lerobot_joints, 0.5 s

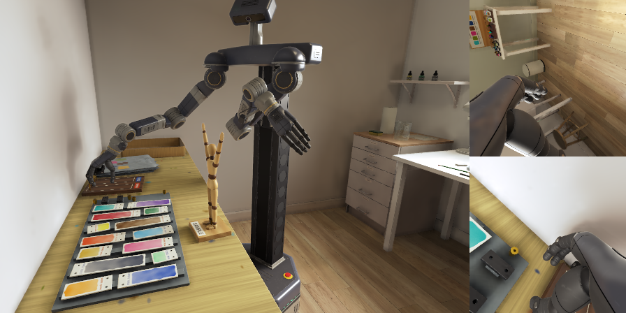R joints 49 48 -73 60 25 -50 36, 618 -355 83, 0 0 -100, 95 -32 0, 56, tips 15 11 124, 23 83 125, 6 83 125, -10 40 66, -21 39 59. L joints -70 46 82 135 -95 -93 -35, 199 341 312, -70 29 -65, -58 -76 29, 96, tips 15 12 123, 21 -106 124, 4 -106 125, -13 -107 122, -28 -104 102. Torso joints 644. Base. Camera 1049 868 533, -69 -67 -27, -70 71 1
{"right_j1.pos": 48.9, "right_j2.pos": 48.2, "right_j3.pos": -73.0, "right_j4.pos": 60.3, "right_j5.pos": 25.2, "right_j6.pos": -49.8, "right_j7.pos": 36.0, "right_grip.pos": 59, "right_thumb_x.pos": 15.2, "right_thumb_y.pos": 11.2, "right_thumb_z.pos": 124.3, "right_index_x.pos": 23.3, "right_index_y.pos": 82.6, "right_index_z.pos": 124.9, "right_middle_x.pos": 6.0, "right_middle_y.pos": 82.6, "right_middle_z.pos": 125.0, "right_ring_x.pos": -9.8, "right_ring_y.pos": 39.9, "right_ring_z.pos": 66.2, "right_little_x.pos": -21.4, "right_little_y.pos": 39.2, "right_little_z.pos": 59.4, "left_j1.pos": -69.5, "left_j2.pos": 45.9, "left_j3.pos": 81.9, "left_j4.pos": 135.0, "left_j5.pos": -95.2, "left_j6.pos": -92.7, "left_j7.pos": -34.7, "left_grip.pos": 100, "left_thumb_x.pos": 15.0, "left_thumb_y.pos": 12.0, "left_thumb_z.pos": 123.1, "left_index_x.pos": 21.1, "left_index_y.pos": -105.7, "left_index_z.pos": 124.2, "left_middle_x.pos": 4.0, "left_middle_y.pos": -106.2, "left_middle_z.pos": 125.3, "left_ring_x.pos": -12.5, "left_ring_y.pos": -106.9, "left_ring_z.pos": 121.5, "left_little_x.pos": -28.2, "left_little_y.pos": -104.4, "left_little_z.pos": 102.2, "t1.pos": 643.8, "forward.pos": 0.0, "left.pos": 0.0, "turn_left.pos": 0.0}

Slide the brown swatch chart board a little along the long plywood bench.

{"right_j1.pos": 53.8, "right_j2.pos": 51.4, "right_j3.pos": -69.5, "right_j4.pos": 51.4, "right_j5.pos": 27.6, "right_j6.pos": -47.7, "right_j7.pos": 34.9, "right_grip.pos": 58, "right_thumb_x.pos": 15.4, "right_thumb_y.pos": 11.6, "right_thumb_z.pos": 124.2, "right_index_x.pos": 23.2, "right_index_y.pos": 82.7, "right_index_z.pos": 124.7, "right_middle_x.pos": 5.9, "right_middle_y.pos": 82.7, "right_middle_z.pos": 125.0, "right_ring_x.pos": -10.0, "right_ring_y.pos": 40.0, "right_ring_z.pos": 65.6, "right_little_x.pos": -21.2, "right_little_y.pos": 39.3, "right_little_z.pos": 59.4, "left_j1.pos": -69.4, "left_j2.pos": 45.9, "left_j3.pos": 81.8, "left_j4.pos": 135.0, "left_j5.pos": -95.2, "left_j6.pos": -92.7, "left_j7.pos": -34.8, "left_grip.pos": 100, "left_thumb_x.pos": 15.0, "left_thumb_y.pos": 12.0, "left_thumb_z.pos": 123.1, "left_index_x.pos": 21.1, "left_index_y.pos": -105.7, "left_index_z.pos": 124.2, "left_middle_x.pos": 4.0, "left_middle_y.pos": -106.2, "left_middle_z.pos": 125.3, "left_ring_x.pos": -12.6, "left_ring_y.pos": -106.9, "left_ring_z.pos": 121.5, "left_little_x.pos": -28.2, "left_little_y.pos": -104.4, "left_little_z.pos": 102.2, "t1.pos": 643.6, "forward.pos": 0.0, "left.pos": 0.1, "turn_left.pos": 0.0}
